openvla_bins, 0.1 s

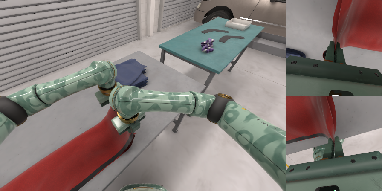R -52 140 469, -4 62 78, 79 -47 40, 5. L -137 57 543, 0 66 75, -79 46 -40, 4. Base. Head 0 49. Camera 1387, 0 -66 -75

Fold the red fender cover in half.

124 123 120 130 128 127 15 123 124 120 128 128 128 0 128 128 128 128 128
